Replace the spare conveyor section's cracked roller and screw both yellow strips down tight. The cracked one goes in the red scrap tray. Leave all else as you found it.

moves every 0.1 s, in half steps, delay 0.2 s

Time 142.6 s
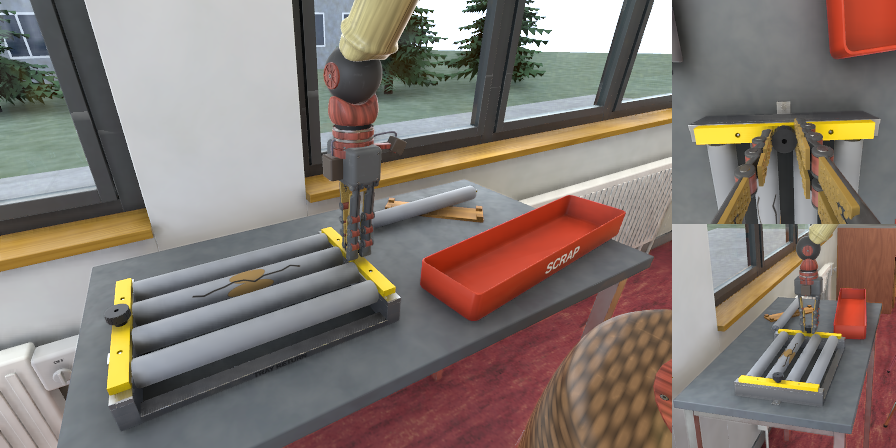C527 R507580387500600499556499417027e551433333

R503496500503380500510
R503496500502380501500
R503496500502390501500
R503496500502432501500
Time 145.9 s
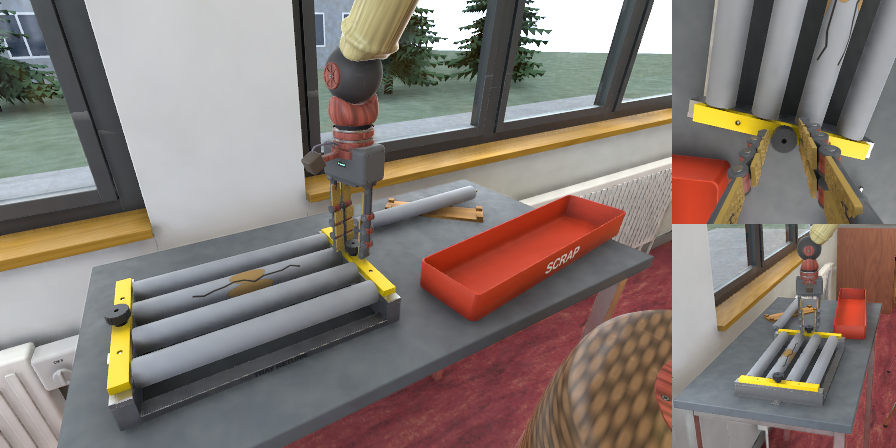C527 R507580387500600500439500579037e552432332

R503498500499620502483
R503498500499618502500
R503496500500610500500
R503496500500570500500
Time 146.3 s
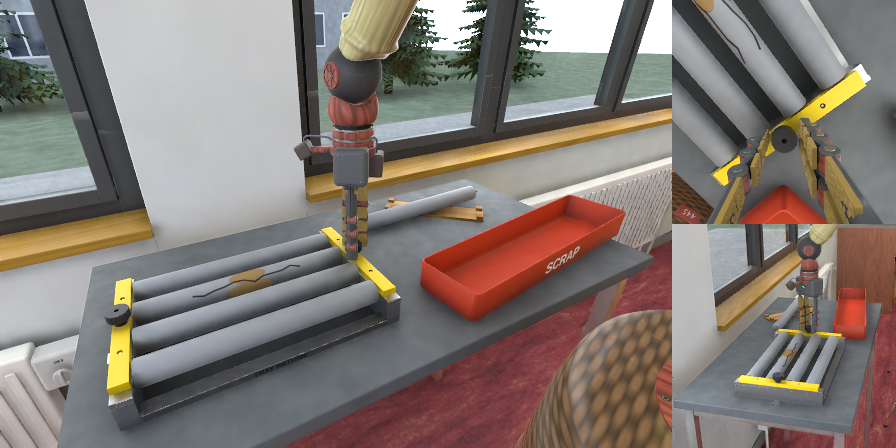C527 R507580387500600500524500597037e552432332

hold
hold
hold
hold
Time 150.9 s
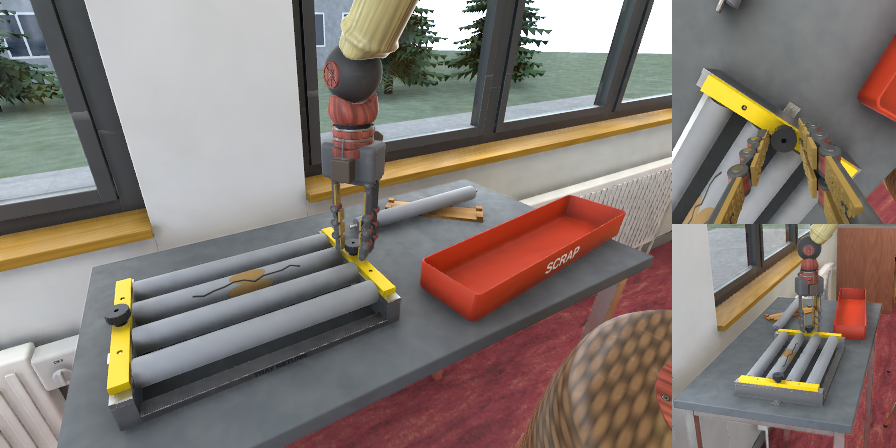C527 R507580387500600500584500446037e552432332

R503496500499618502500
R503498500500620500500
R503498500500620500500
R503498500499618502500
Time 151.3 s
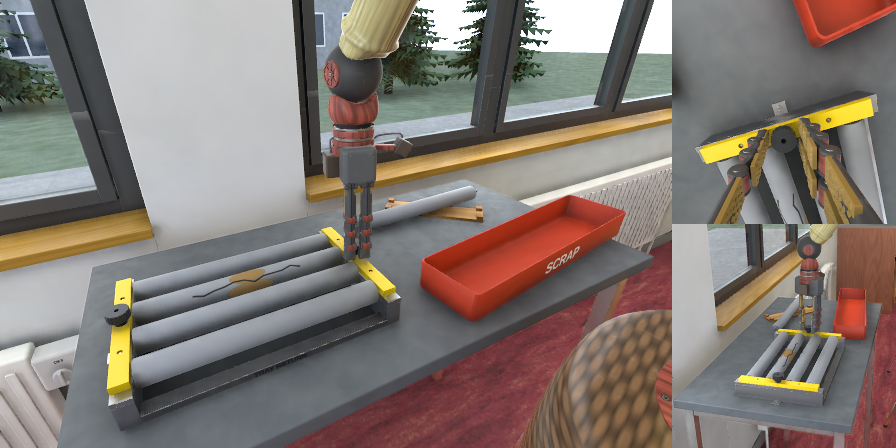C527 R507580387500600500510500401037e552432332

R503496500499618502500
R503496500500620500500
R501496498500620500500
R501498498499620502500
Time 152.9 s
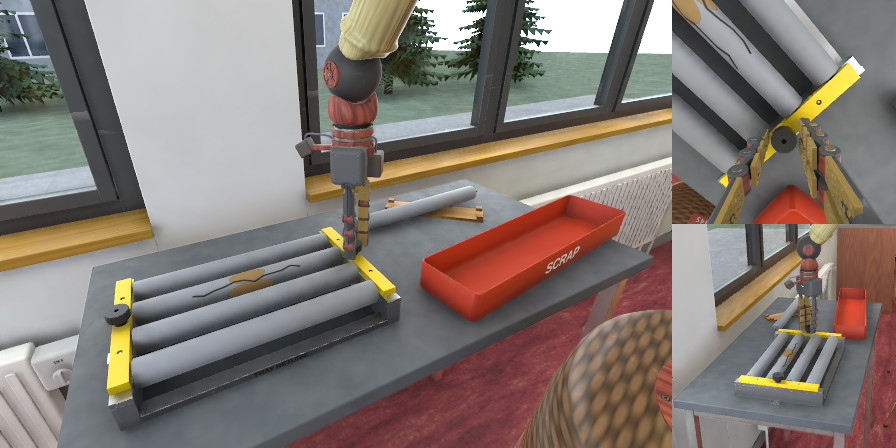C527 R507580387500600500535500594036e552432332

R503498500500504500500
hold
hold
R503498500500498500490
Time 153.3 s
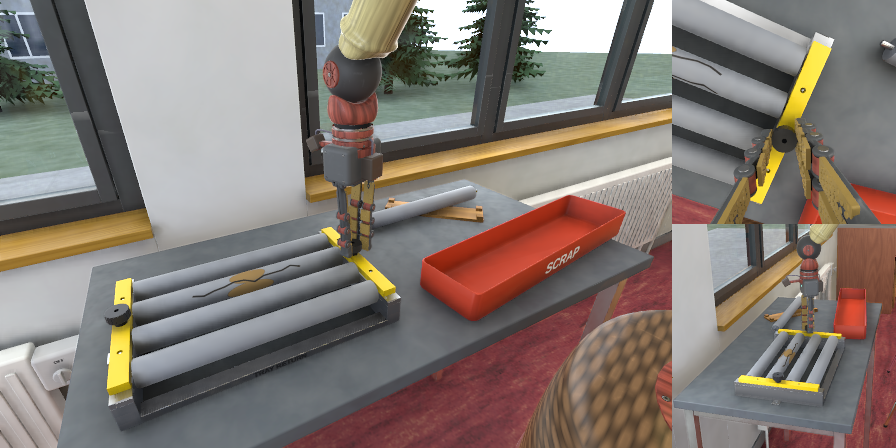C527 R507580387500600500562500578027e552432332

hold
hold
R503498500502450501500
R503496500500402500500
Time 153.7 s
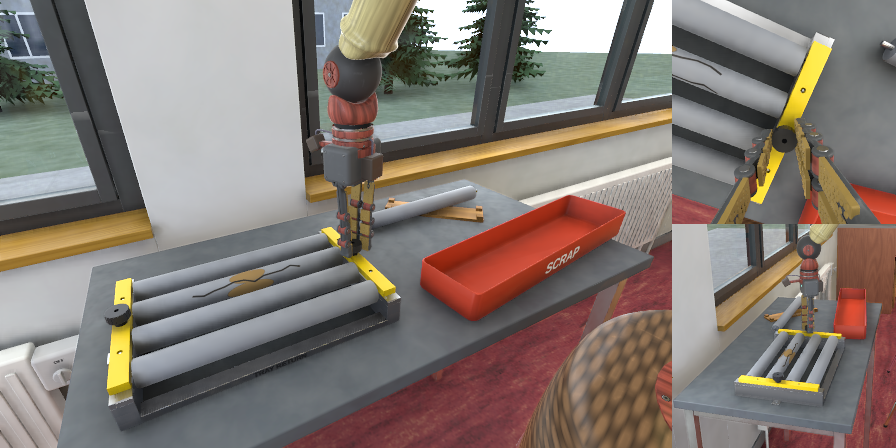C527 R507580387500600500561500579027e551432332

R503496500501384498500
R503496500501382498500
R503496500501380498500
R503496500503380500500
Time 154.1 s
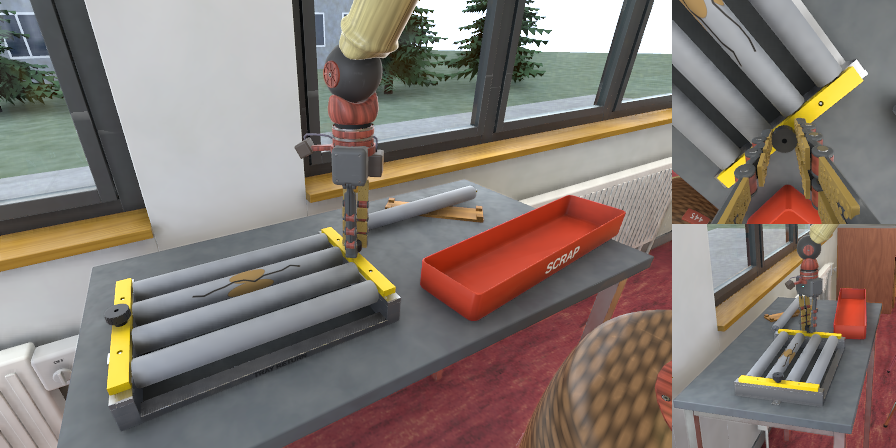C527 R507580387500600500497500600027e552432332

R503496500502380501500
R503496500502380501500
R503496500503380500500
R503496500503382500500
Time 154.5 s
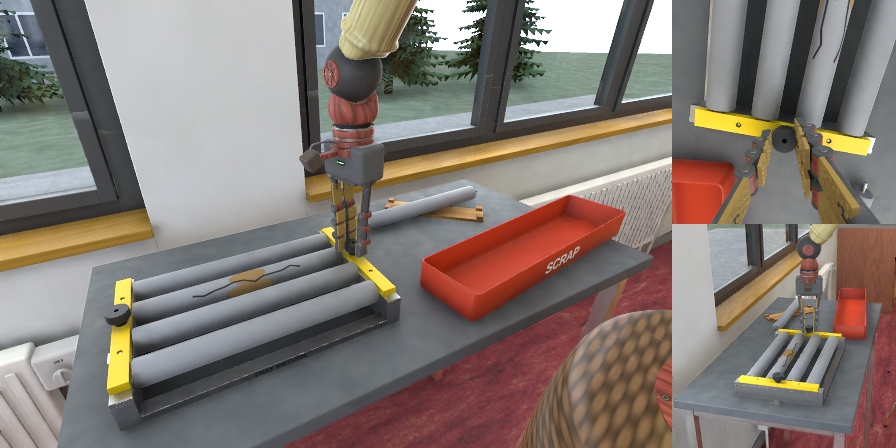C527 R507580387500600500420500559027e552432332

R503496500500382500500
R503496500500380500500
R503496500501380498500
R503496500501382498500
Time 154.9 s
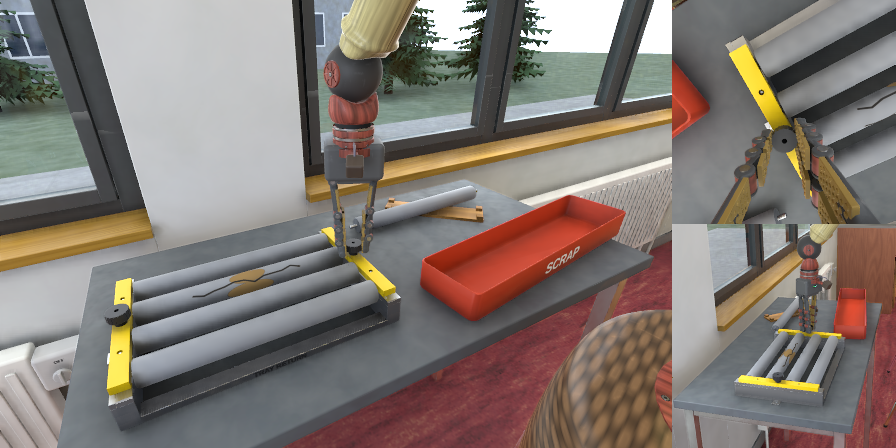C527 R507580387500600500401500485027e552432332

R503496500501382498500
R503496500501380498500
R503496500501380498500
R503496500503380500500
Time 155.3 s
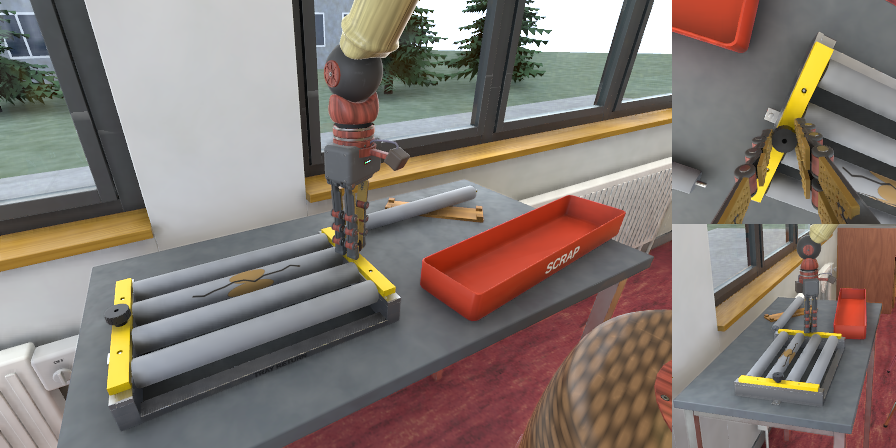C527 R507580387500600500450499414027e552432332

R503496500503380500500
R503496500503380500500
R503496500503380500500
R503496500503382500500
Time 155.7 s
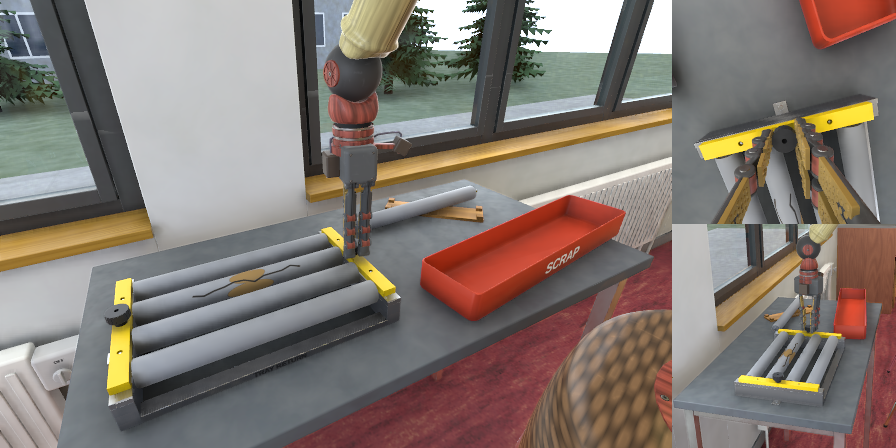C527 R507580387500600499537499407027e552432333

R503496500503382500500
R503496500502380501510
R503496500502380501500
R503496500502390501500
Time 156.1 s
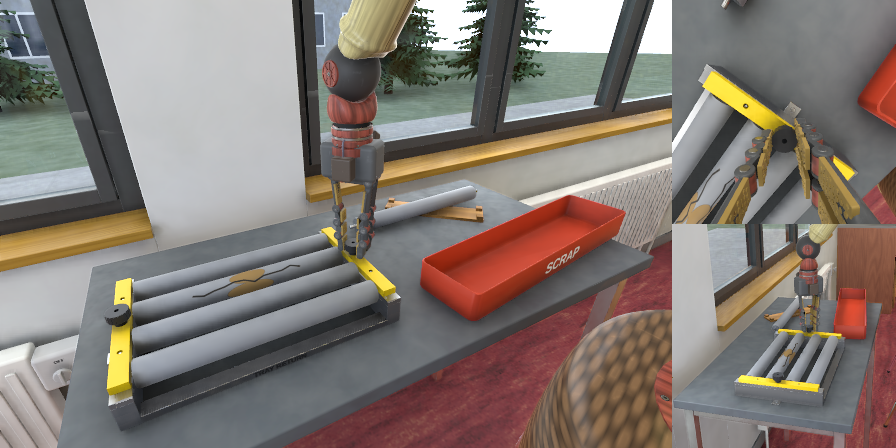C527 R507580387500600499596499471027e551432333

R503496500502430501500
hold
hold
hold
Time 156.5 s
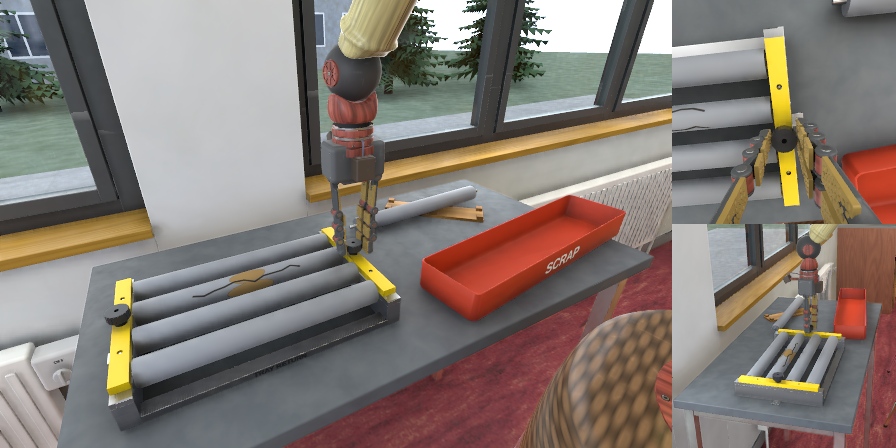C527 R507579387500600500590500543035e552432332

hold
hold
R503498500500550500500
R503498500500600500500
R503498500499618502500
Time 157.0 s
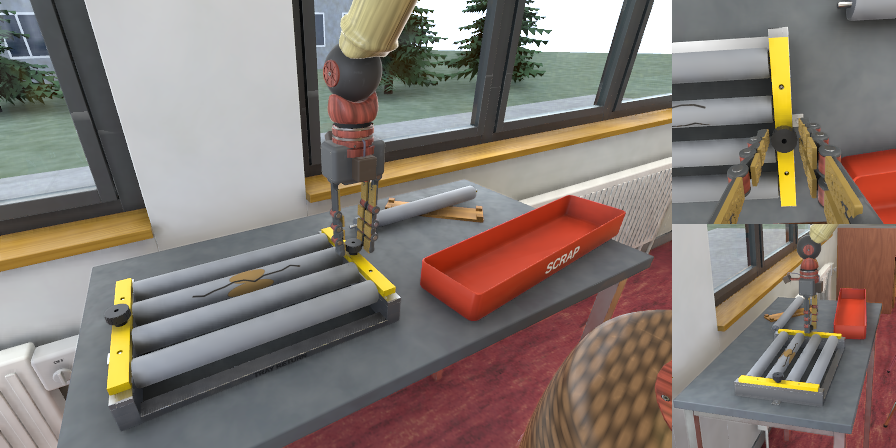C527 R507579387500600500591500540037e552432332

R503496500499618502500
R503496500500618500500
R503496500500620500500
R501498498500620500500
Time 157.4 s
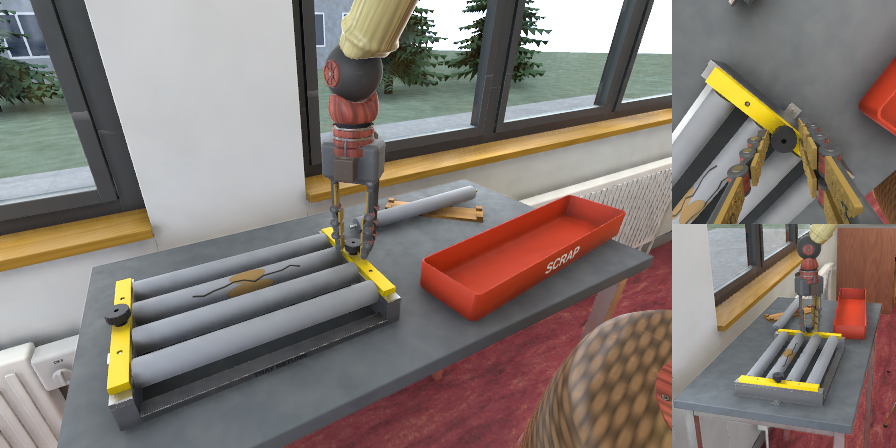C527 R507580387500600500584500446037e552432332

R503498500499618502500
R503498500499618502500
R503496500500620500500
R503496500500620500500
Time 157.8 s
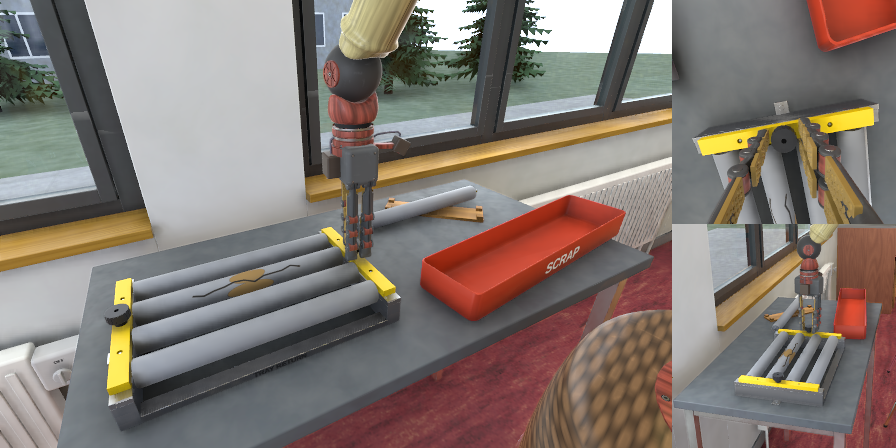C527 R507580387500600500510500401037e552432332

R501496498499620502500
R503498500499618502500
R503498500500618500500
R503496500500620500500
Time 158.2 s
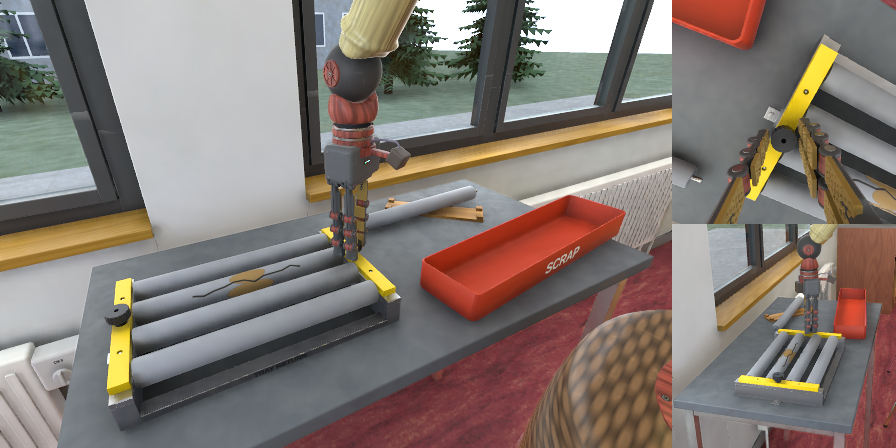C527 R507580387500600500428500430037e552432332

R501496498499620502500
R503496500499618502500
R503498500500618500500
R503498500500620500500
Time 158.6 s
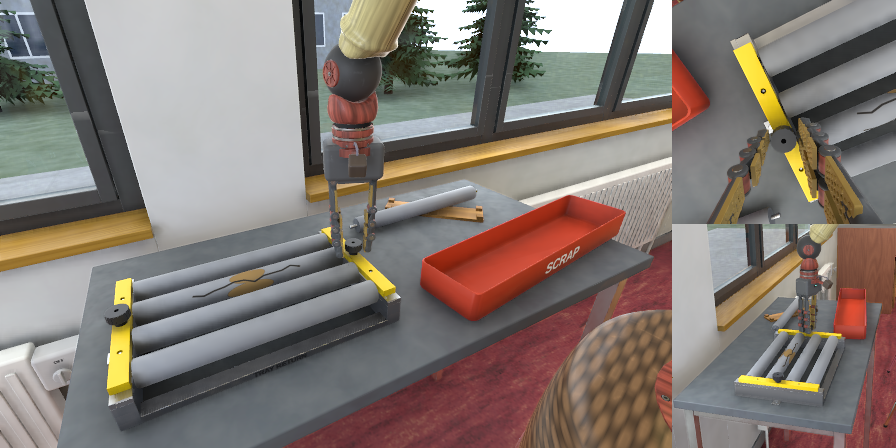C527 R507580387500600500400500502037e552432332

R501498498500620503500
R503496500500620503500
R503496500499618502500
R503496500499618502500
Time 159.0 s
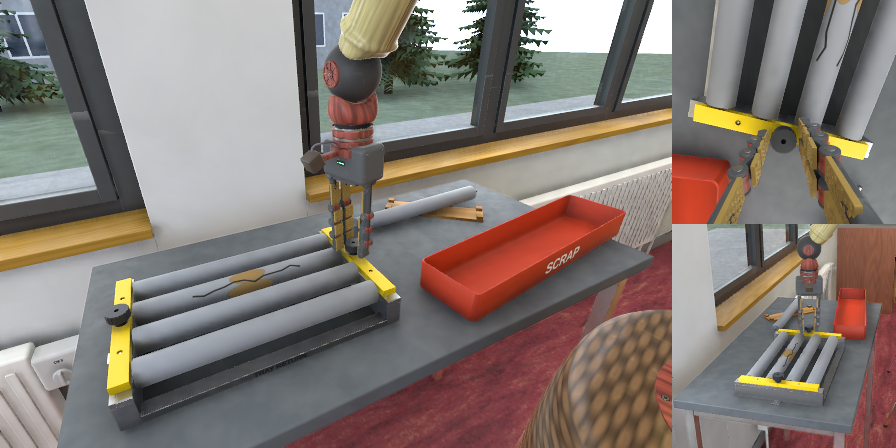C527 R507580387500600500439500579037e552432332

R503498500500620500483
R503498500500620500500
R501496498499610502500
R501496498499568502500
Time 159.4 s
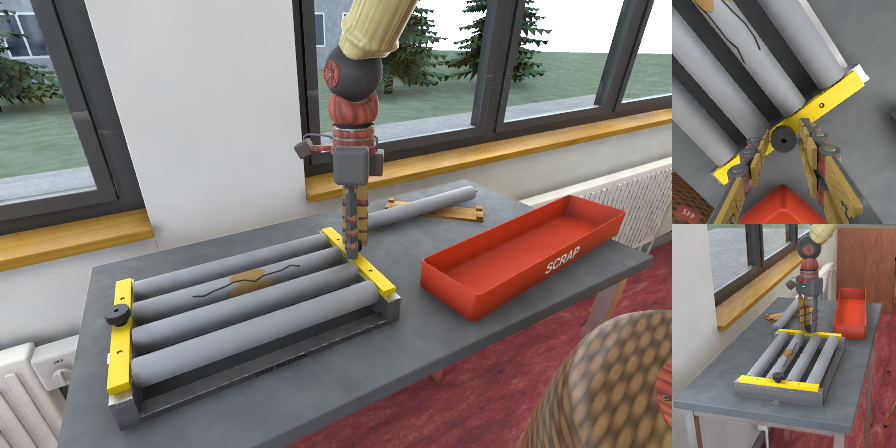C527 R507580387500600500535500594037e552432332

R503496500500524500500
hold
hold
R503498500500500500500
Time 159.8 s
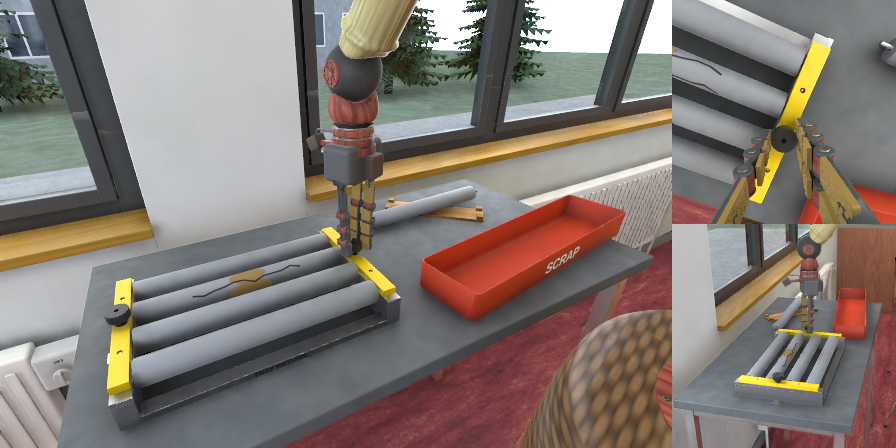C527 R507580387500600500562500579028e552432332

hold
hold
R503496500500450500490
R503496500500400500500
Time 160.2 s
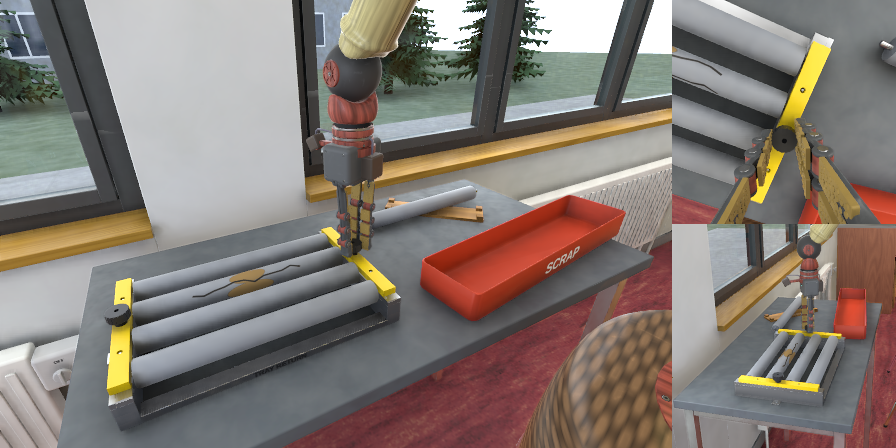C527 R507580387500600500562500579027e552432332

R503496500500382500500
R503496500501382498500
R503496500501382498500
R503496500500380500500
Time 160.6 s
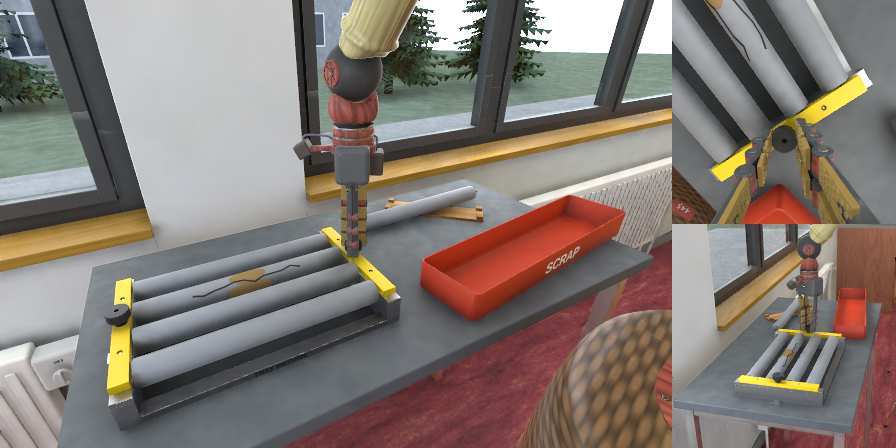C527 R507580387500600500496500600027e552432332

R503496500502380501500
R503494500503380500500
R503494500501382498500
R503494500500382500500
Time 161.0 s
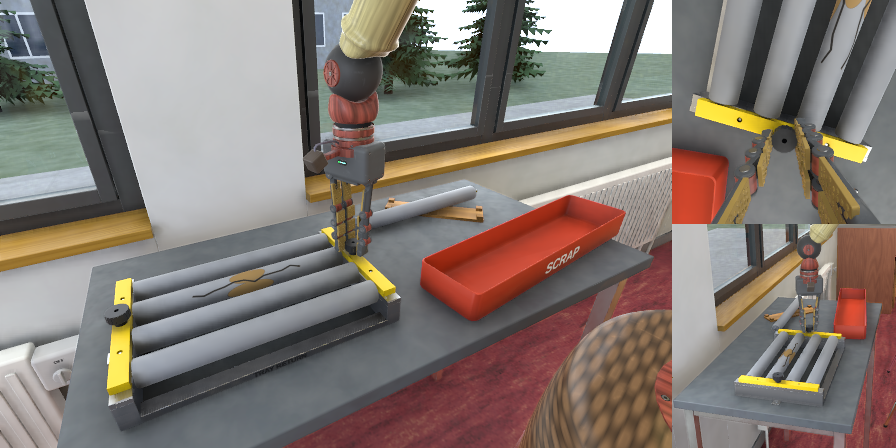C527 R507579387500600500413500550027e552432332

R503494500500380500500
R501494498503380500500
R501494498503380500500
R501494498501380498500
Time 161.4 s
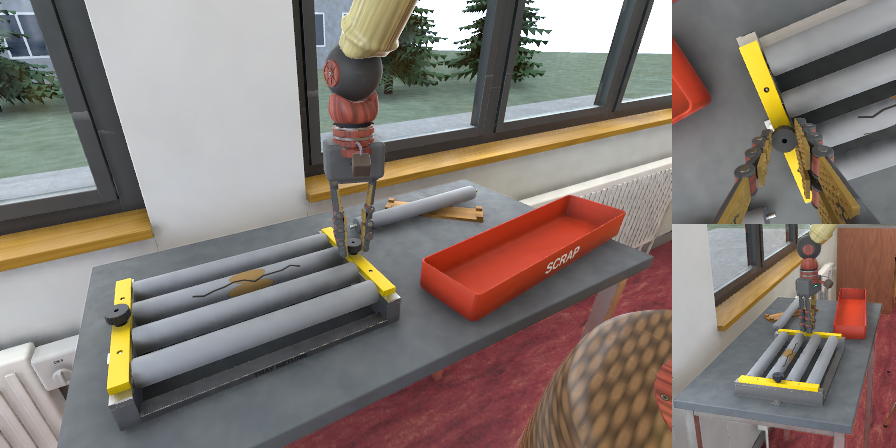C527 R507579387500600500407500463027e552432332

R501492498501382498500
R501492498501382498500
R501492498501380498500
R503492500501380498500
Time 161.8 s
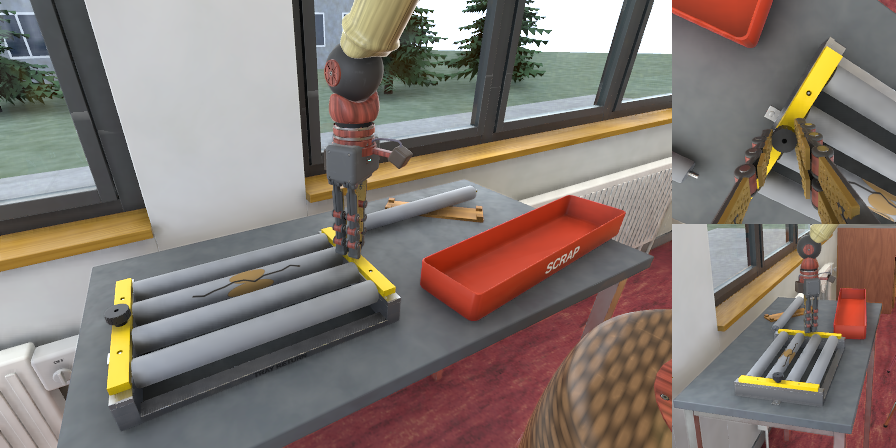C527 R507579387499600500460499408027e552432332

R503492500503380500500
R503492500503380500500
R503492500503382500500
R503492500503382500500
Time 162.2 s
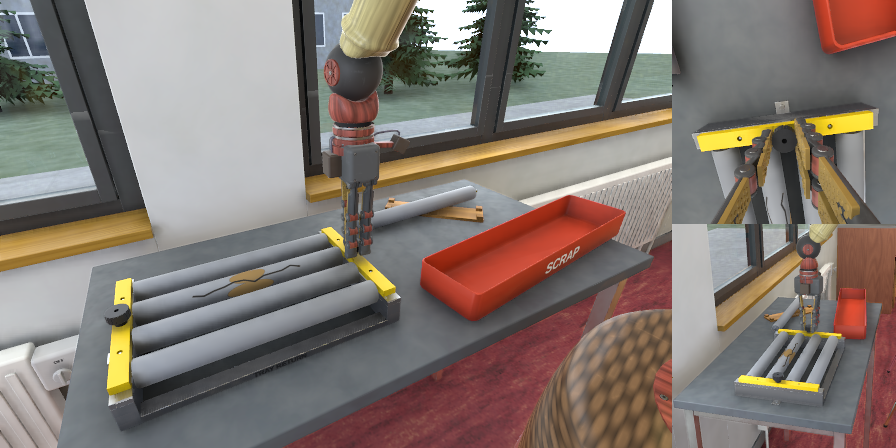C527 R507579387500600499557499418027e552432332

R503490500503380500500
R503490500503380500500
R503490500503380500500
R503490500502388501500
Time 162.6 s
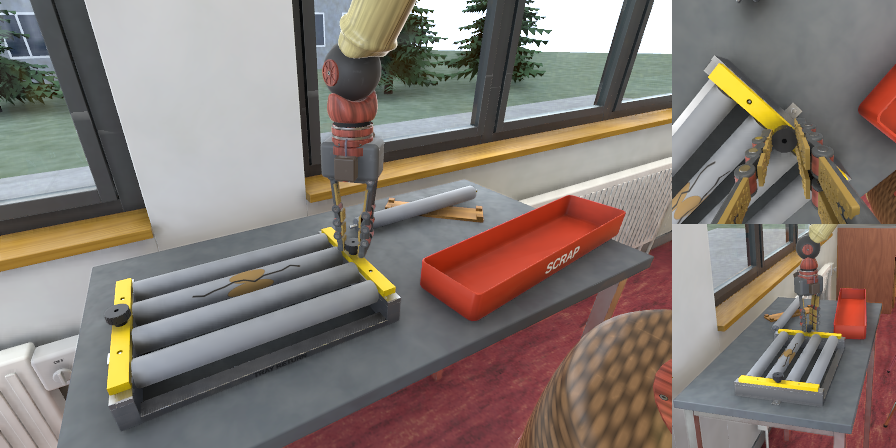C527 R507579387500600499600500493027e552432332

R503490500502430501500
hold
hold
hold
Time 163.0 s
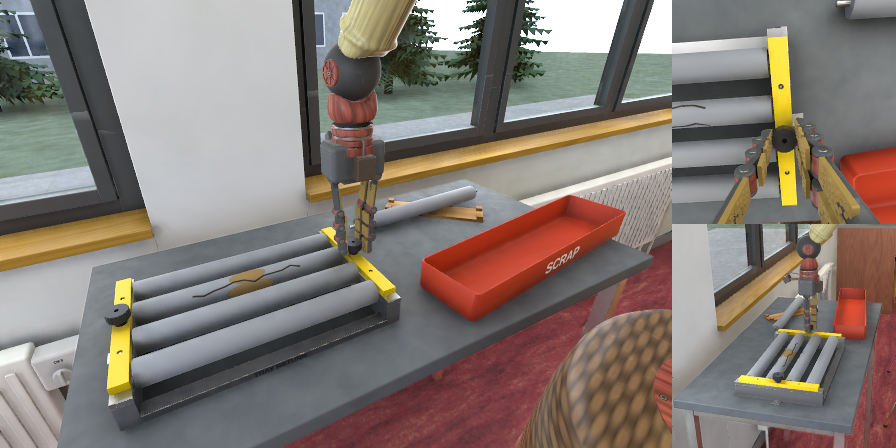C527 R507579387500600500589500545027e552432332

R503494500502500501510
R503496500
hold
hold
hold
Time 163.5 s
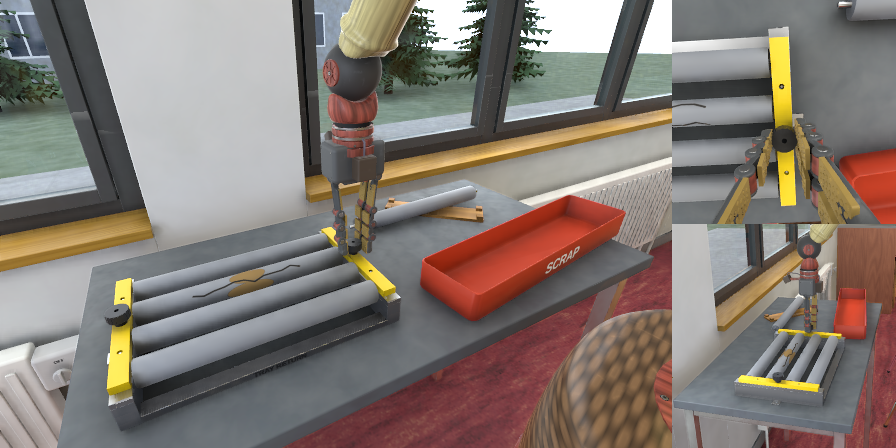C527 R507579387500600500589500545027e552432332

hold
hold
hold
R503498500500550500500
R503498500499600502500
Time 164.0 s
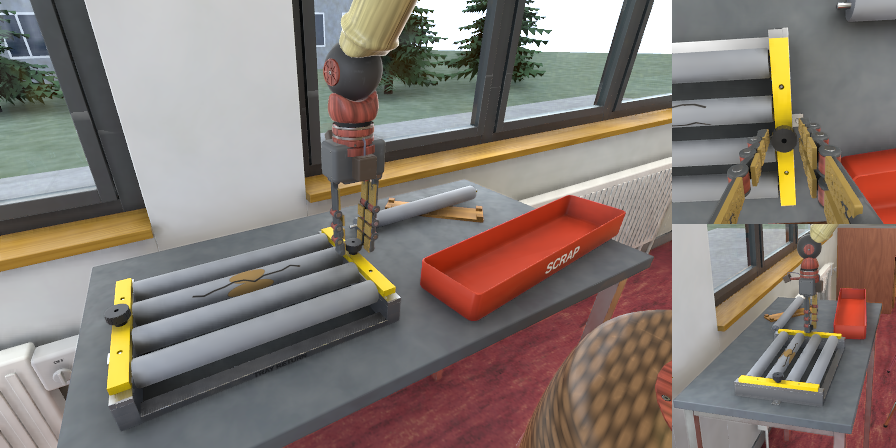C527 R507579387500600500589500545037e552432332

R503498500499618502500
R503498500499618502500
R503498500500618500500
R503496500500620500500
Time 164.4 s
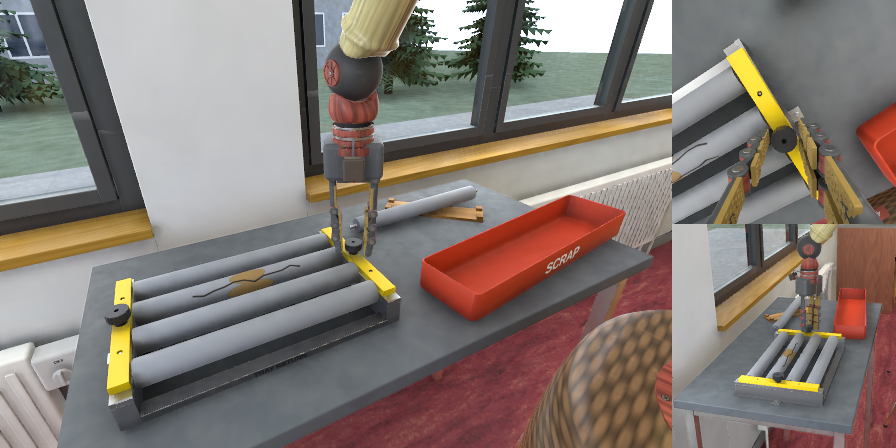C527 R507579387500600500597500476037e552432332

R501496498499620502500
R501496498499618502500
R503498500499618502500
R503498500500620500500
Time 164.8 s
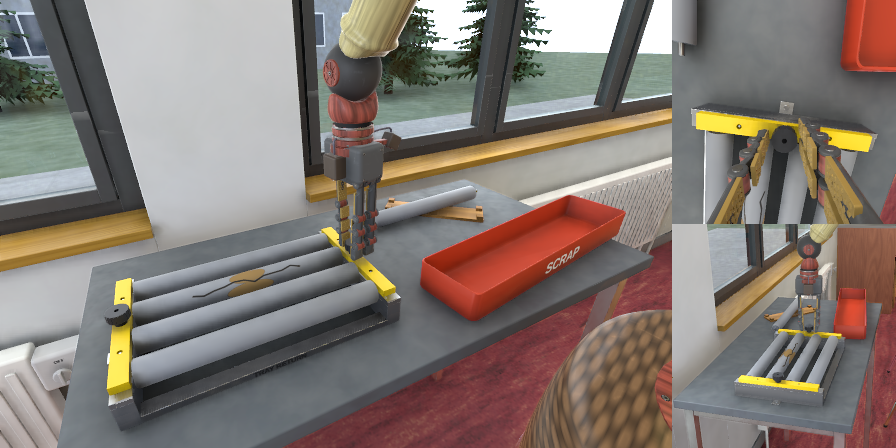C527 R507579387500600500542500409037e552432332

R503498500500620500500
R503496500499618502500
R503496500499618502500
R503496500499620502500
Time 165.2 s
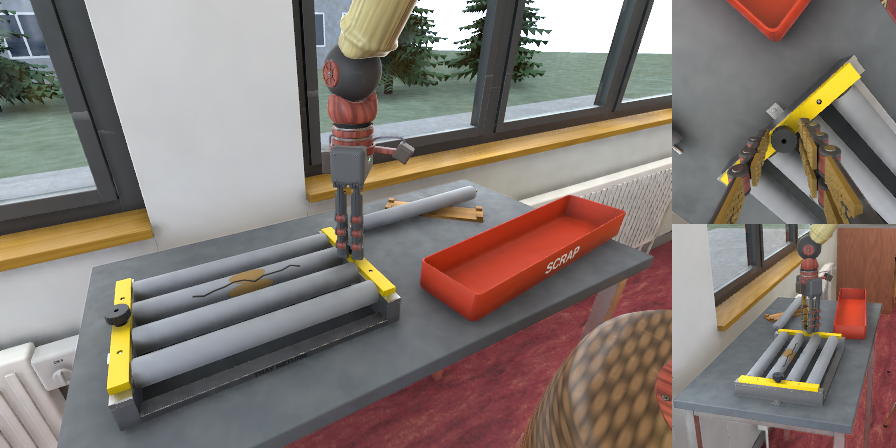C527 R507579387500600500455500410037e552432332

R503498500499620502500
R503498500500620500500
R503496500500618500500
R501496498499618502500
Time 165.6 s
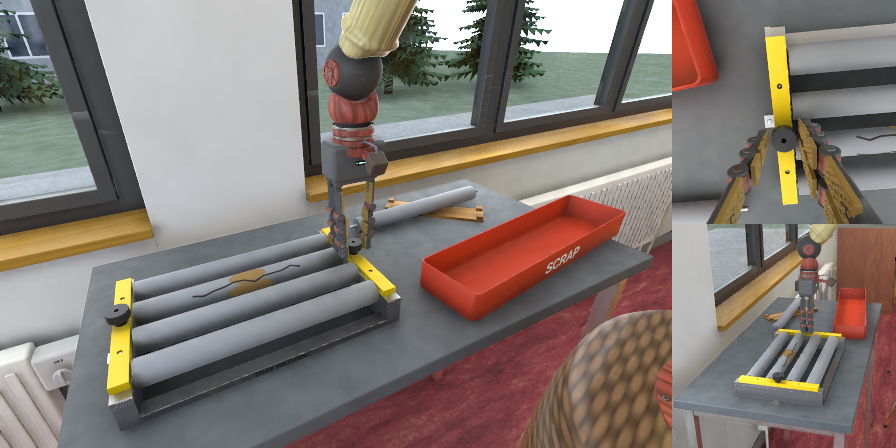C527 R507579387500600500402500479037e552432332

R503496500499620502500
R503498500499620502500
R503498500500618500500
R504498498500618500500
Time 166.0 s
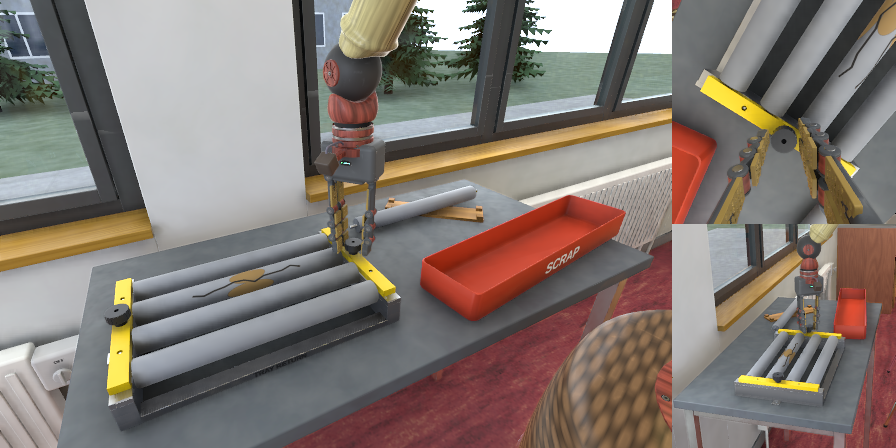C527 R507579387500600500416500555037e552432332

R501496498502620501500
R501496498500620503483
R503496500499618502500
R503496500499610502500
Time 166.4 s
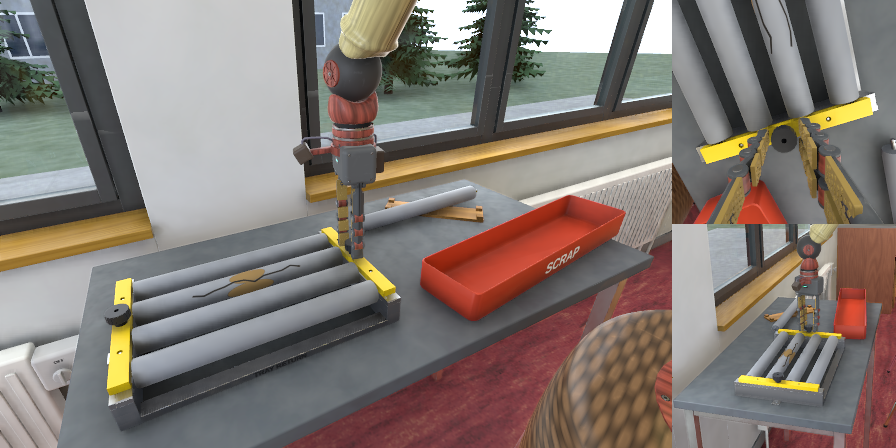C527 R507579387500600500502500600037e552432332

R502498501500570500500
R503498500
R501496498500504500500
hold
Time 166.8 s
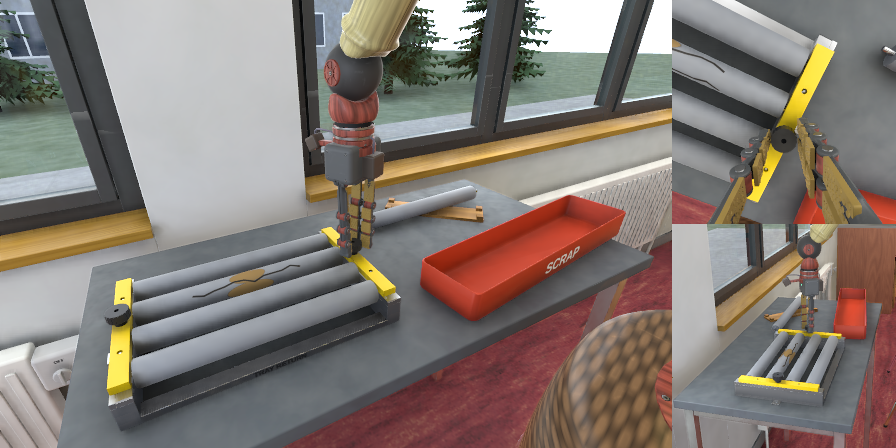C527 R507579387500600500560500580030e552432332

hold
hold
R503496500500498500490
R503496500500492500500
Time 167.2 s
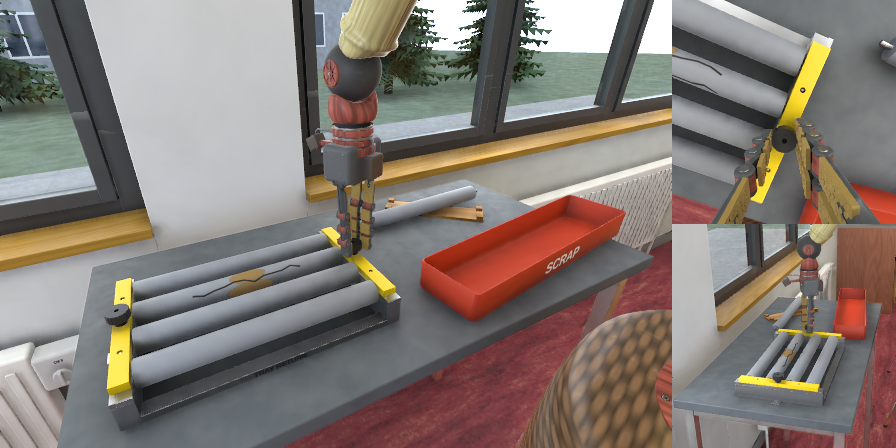C527 R507579387500600500562500579027e552432332

R503496500500450500500
R503496500500406500500
R503496500500386500500
R503494500500382500500
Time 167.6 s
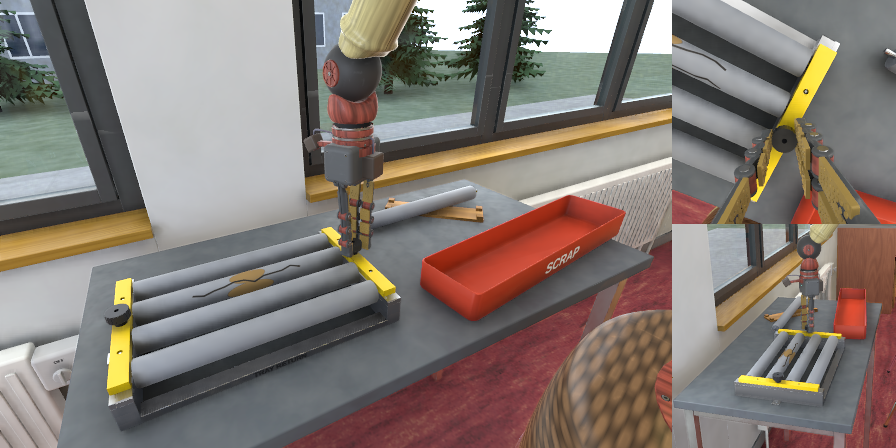C527 R507579387500600500548500588027e552432332

R503494500501380498500
R503494500501380498500
R503494500500380500500
R503492500500382500500
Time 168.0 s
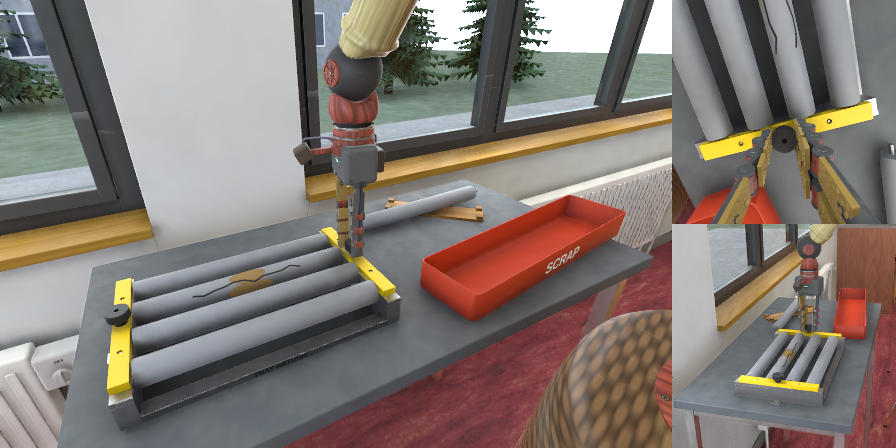C527 R507579387500600500464500593027e552432332

R503492500501382498500
R503492500501380498500
R503492500500380500500
R501496498500382500500
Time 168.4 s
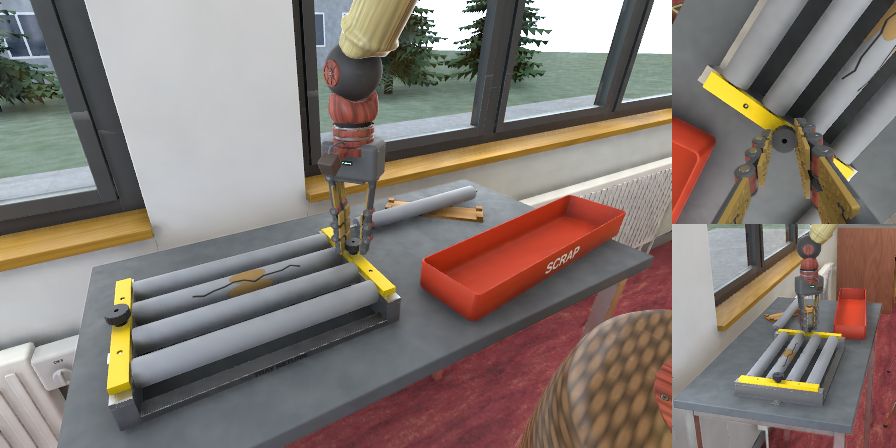C527 R507579387500600500402500519027e552432332

R502496501500382500500
R503496500500388500500
R503496500500430500500
hold
